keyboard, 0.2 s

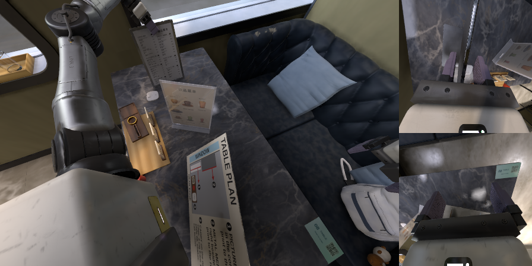R 439 333 61, 21 97 10, 45 0 -89, 94. L -226 389 739, 50 86 -8, 38 -30 -88, 36. Base. Camera 1413, 0 91 41, 100 0 0

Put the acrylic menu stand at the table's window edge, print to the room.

L> r3
